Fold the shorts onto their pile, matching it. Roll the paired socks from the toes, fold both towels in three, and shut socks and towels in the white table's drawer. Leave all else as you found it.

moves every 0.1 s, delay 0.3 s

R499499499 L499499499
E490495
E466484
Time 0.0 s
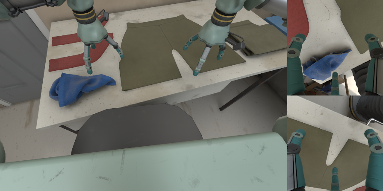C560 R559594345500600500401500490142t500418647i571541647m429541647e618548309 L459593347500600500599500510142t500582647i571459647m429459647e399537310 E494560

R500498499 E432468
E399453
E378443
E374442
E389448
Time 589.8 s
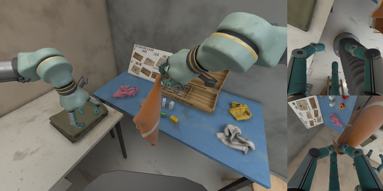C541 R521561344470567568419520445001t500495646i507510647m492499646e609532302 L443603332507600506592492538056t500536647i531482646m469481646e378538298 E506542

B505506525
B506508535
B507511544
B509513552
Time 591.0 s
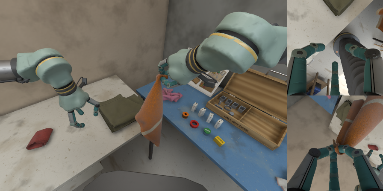C542 R520561343469567568419519445001t500495646i506510647m492499646e607531299 L442604331506600505592492538056t500536647i531482646m469482646e376538295 E506542

B513522586
B513521584
B513521582
B513520578
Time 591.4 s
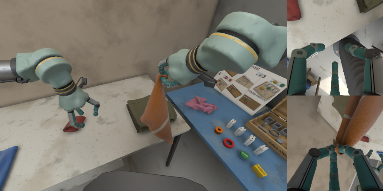C542 R520561343470567568419519445001t500495646i506510647m492499646e607531299 L442604331506600505592492538056t500536647i531482646m469482646e376538295 E506542

B512518573
B511517568
B510515562
B509513554
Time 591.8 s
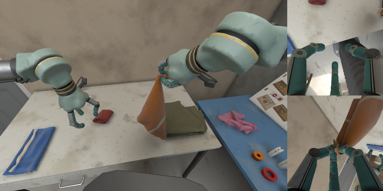C542 R520561343470567568419519445001t500495646i506511647m492499646e610531296 L443604331506600506592492538056t500536647i531482646m469482646e379538298 E506542

B508511546
B507510538
B505507529
B503504519
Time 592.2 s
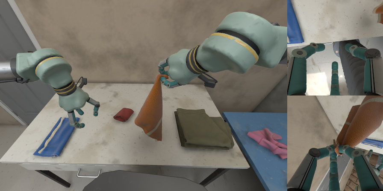C542 R520561343470567568419519445001t500495646i506511647m492499646e608531299 L443604331507600506592492538056t500536647i531482646m469482646e377538296 E506542

B501502509
hold
hold
hold
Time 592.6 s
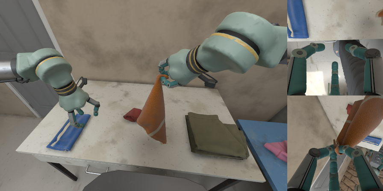C542 R520561343470567568419519445001t500495646i506511647m492499646e608531299 L443604331507600505592492538056t500536647i531482646m469482646e377538295 E506542

hold
hold
hold
hold
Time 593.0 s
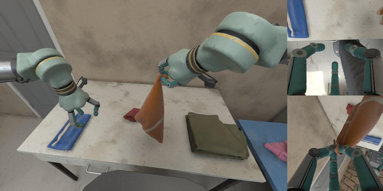C542 R520561343469567568419519445001t500495646i506511647m492499646e607531300 L442603331506600506592492538056t500536647i531482646m469482646e376538296 E506542

hold
hold
hold
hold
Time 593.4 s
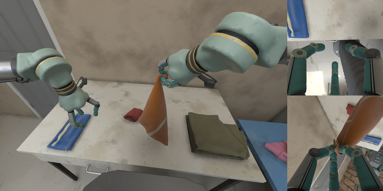C542 R520561343470567568419519445001t500495646i506511647m492499646e607531300 L443604331506600505592492538056t500536647i531482646m469482646e377538296 E506542

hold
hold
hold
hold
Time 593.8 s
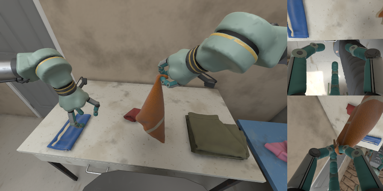C542 R520561343470567568419519445001t500495646i506511647m492499646e607531300 L442604331506600506592492538056t500536647i531482646m469482646e376538296 E506542

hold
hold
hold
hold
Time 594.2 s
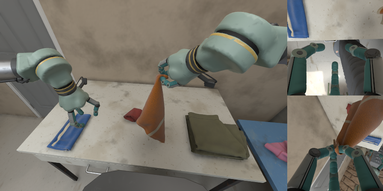C542 R520561343470567568419519445001t500495646i506511647m492499646e607531300 L442604331506600506592492538056t500536647i531482646m469482646e377538296 E506542

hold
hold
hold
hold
